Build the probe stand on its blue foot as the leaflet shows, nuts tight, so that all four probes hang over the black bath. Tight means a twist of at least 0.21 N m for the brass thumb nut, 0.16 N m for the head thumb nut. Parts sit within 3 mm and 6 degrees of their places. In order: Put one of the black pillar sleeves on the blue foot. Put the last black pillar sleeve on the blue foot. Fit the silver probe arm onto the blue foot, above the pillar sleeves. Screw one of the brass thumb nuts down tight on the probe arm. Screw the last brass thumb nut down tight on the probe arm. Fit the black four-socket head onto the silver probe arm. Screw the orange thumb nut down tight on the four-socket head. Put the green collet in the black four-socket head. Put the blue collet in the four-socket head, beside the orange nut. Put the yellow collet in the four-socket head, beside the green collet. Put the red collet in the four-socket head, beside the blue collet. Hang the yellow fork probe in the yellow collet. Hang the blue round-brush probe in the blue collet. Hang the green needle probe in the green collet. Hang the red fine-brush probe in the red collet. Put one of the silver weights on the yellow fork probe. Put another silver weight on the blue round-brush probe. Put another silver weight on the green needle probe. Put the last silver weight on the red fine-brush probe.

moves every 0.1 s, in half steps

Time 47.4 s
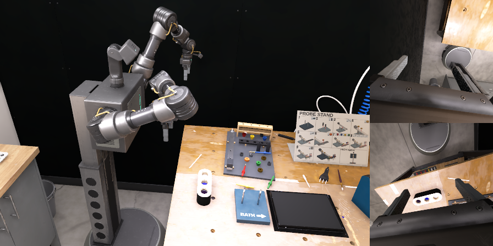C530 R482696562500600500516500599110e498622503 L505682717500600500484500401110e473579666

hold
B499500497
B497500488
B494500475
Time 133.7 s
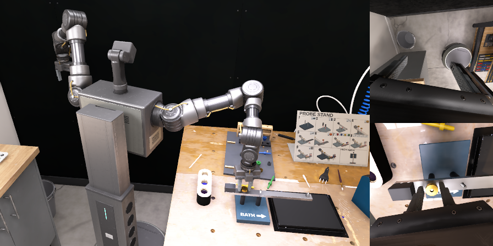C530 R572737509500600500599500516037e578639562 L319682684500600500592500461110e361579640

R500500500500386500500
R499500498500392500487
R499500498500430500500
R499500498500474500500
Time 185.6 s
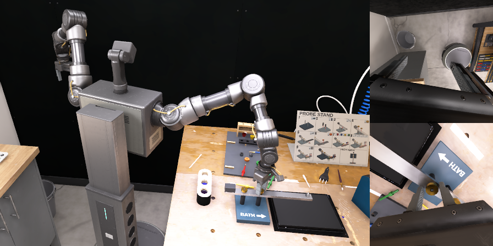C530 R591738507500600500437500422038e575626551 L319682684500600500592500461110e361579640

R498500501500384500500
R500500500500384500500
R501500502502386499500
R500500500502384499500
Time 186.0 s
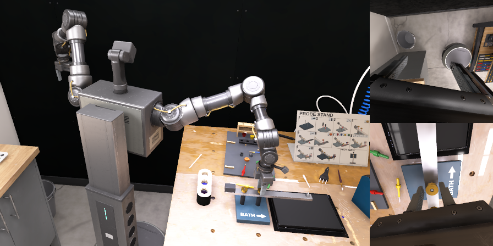C530 R591738507500600500516500401038e577631555 L319682684500600500592500461110e361579640

R498500501500382500500
R498500501500384500500e505516512
R498500501500386500500
R499500498500386500500
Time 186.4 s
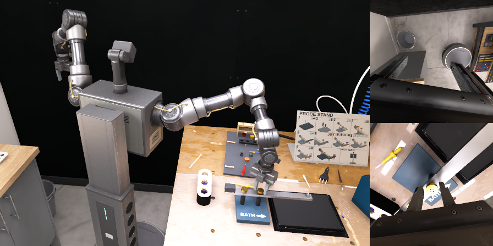C530 R591738507500600500579500438038e578635558 L319682684500600500592500461110e361578640

R500500500500384500500
R500500500500384500500
R500500500500382500500
R499500498500384500500
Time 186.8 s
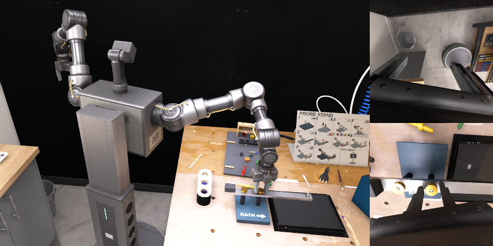C530 R591738507500600500596500529038e579640560 L319682684500600500592500461110e361579640

R499500498500386500500e503516503
R499500498500386500500
R500500500500408500486
R500500500500452500500
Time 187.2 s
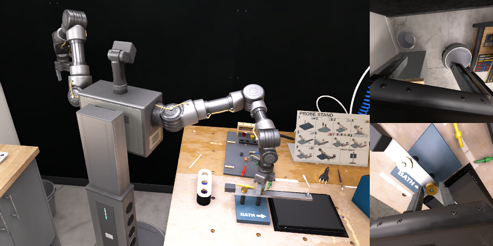C530 R591738507501600500554500584031e580644562 L319682684500600500592500461110e361579640

hold
hold
R500500500500526500500
R498500501501570502500
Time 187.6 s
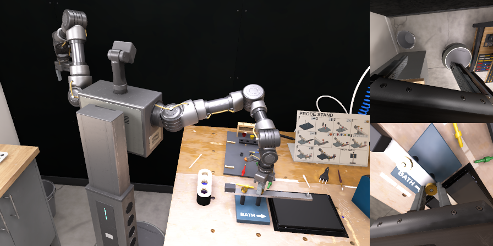C530 R591738507500600500563500577027e580644562 L319682684500600500592500461110e361579640

R500500503501604502500
R500500503500616500500
R501500502500618500500
R501500502500618500500e495474488
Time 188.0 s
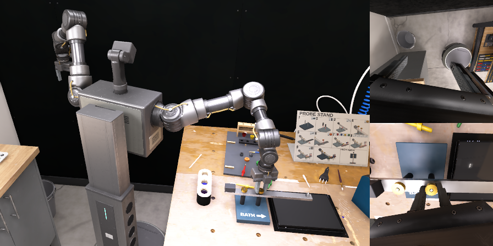C530 R591738507500600500600500505027e579640560 L319682684500600500592500461110e361579640

R501500502500616500500
R501500502502616499500
R500500500502616499500
R500500500500616500500
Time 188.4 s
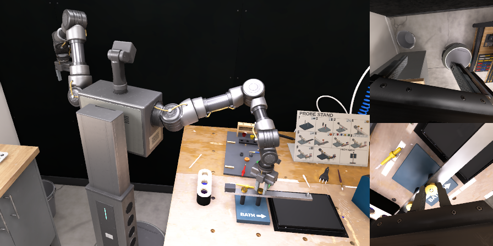C530 R591738507500600500570500429027e578635557 L319682683500600500592500461110e361579640

R500500500500616500500
R501500502500616500500e493474482
R500500500500616500500
R500500500500616500500
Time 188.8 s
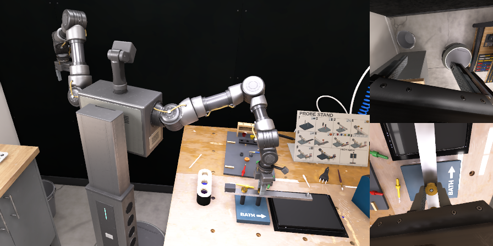C530 R591738507500600500494500400027e577630554 L319682683500600500592500461110e361579640

R500500500500616500500
R500500500500616500500
R500500500500616500500
R500500500500616500500
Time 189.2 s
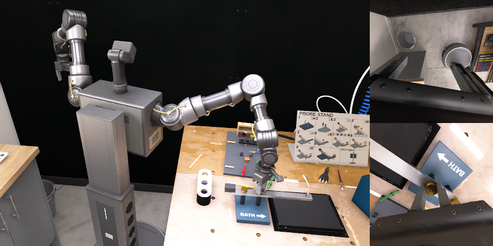C530 R591738507500600500421500439027e576627551 L319682684500600500592500461110e361579640

R500500500500616500500
R500500500502616499500e489476475
R500500500502618499500
R500500500501616502500
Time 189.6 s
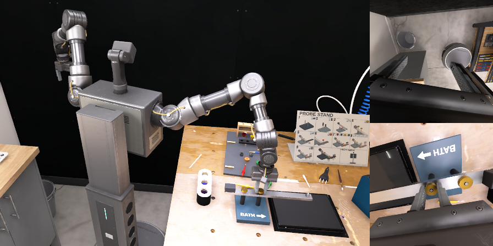C530 R591738507500600500400500508027e574622546 L319682684500600500592500461110e361579640

R500500500501616502500
R498500501500616500500
R500500500500616500500
R500500500500616500500
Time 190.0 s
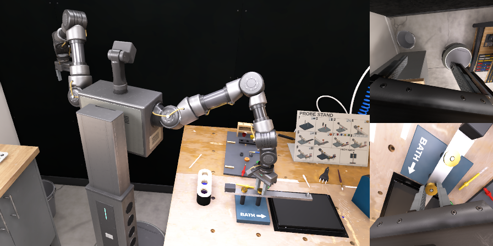C530 R591738507500600500439500580027e572619542 L319682684500600500592500461110e361579640

R500500500500592500500
R500498500500546500500
hold
hold
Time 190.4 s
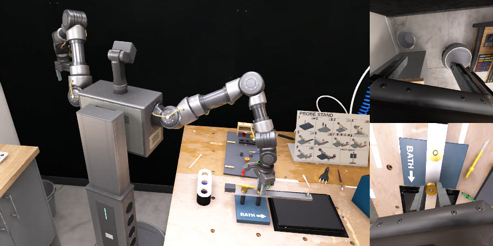C530 R591738507500600500478500597027e571618540 L319682684500600500592500461110e361579640

hold
R500498500500500500511
hold
hold
hold
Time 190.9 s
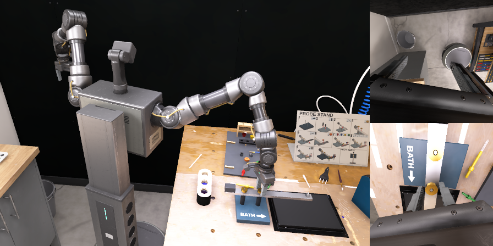C530 R591738507500600500478500597038e571618541 L319682684500600500592500461110e361579640

hold
hold
R500502500500474500500e500500497
R500500500500428500500
R500500500500396500500
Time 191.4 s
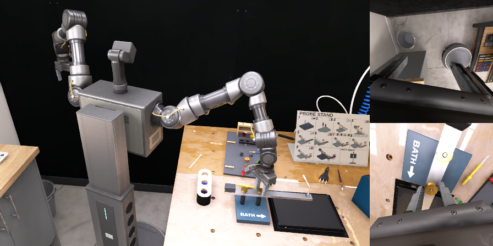C530 R591738507500600500447500585038e571618541 L319682683500600500592500461110e361579640

R500500500500384500500
R501500502500382500500
R502500499500384500500
R502500499500384500500
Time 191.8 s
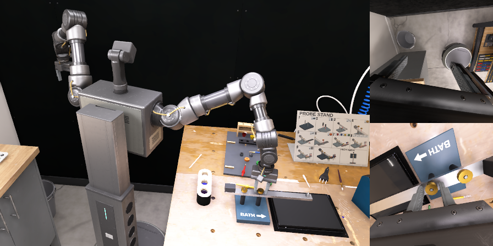C530 R591738507500600500401500517038e573622546 L319682684500600500592500461110e361579640

R500500500500386500500
R500500500502382499500
R500500500502384499500e506514513
R498500501500384500500
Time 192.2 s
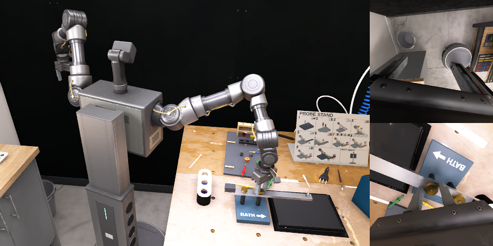C530 R591738507500600501416500445038e575626550 L319682684500600500592500461110e361579640

R500500503500386500500
R500500500500384500500
R500500500500382500500
R500500500500382500500
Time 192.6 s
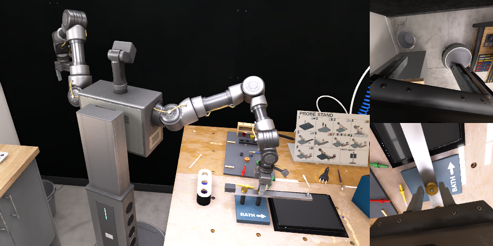C530 R591738507499600500495500400038e577630554 L319682684500600500592500461110e361579640

R500500500502386499500e505516512
R500498500502384499500
R498498501500384500500
R498500501499384498500
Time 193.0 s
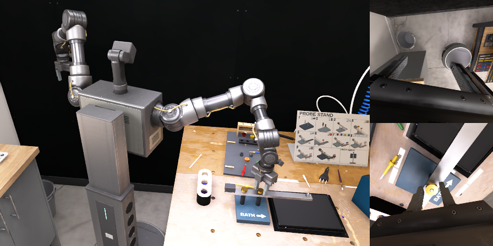C530 R591738507500600500571500430038e578634557 L319682683500600500592500461110e361579640

R500502500500382500500
R499500498500384500500
R499500498500386500500e504516505
R499500498502384499500
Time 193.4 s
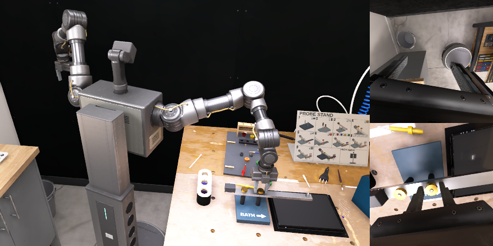C530 R591738507500600500600500507038e579639560 L319682684500600500592500461110e361579640

R500500500500384500500
R499500498500384500500
R498500501500382500500
R500500500500410500483
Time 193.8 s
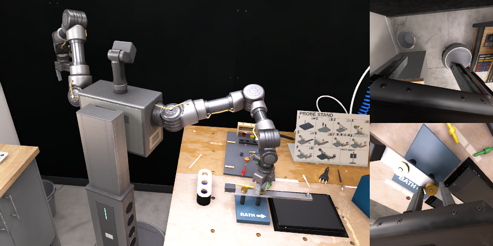C530 R591738507501600500562499579038e580643561 L319682684500600500592500461110e361579640

R500500500500454500500
R499500498500488500500
hold
hold
hold
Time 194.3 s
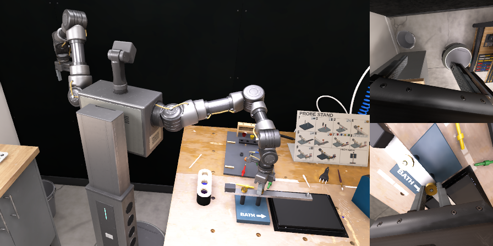C530 R591738507501600500553500585026e580645562 L319682684500600500592500461110e361579640

R498500501500524500493
R498500501500568500504
R500500503501600502500e497478490
R500500503501610502500
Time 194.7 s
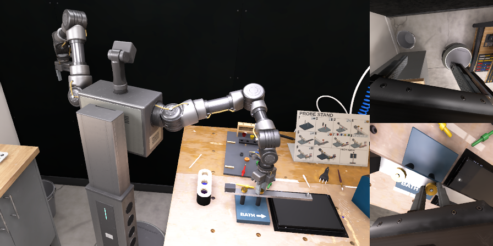C530 R591738507500600500582500557026e580642561 L319682684500600500592500461110e361579640

R500500503500612500500
R500498503500612500500
R500498503500612500500
R500498503500610500500
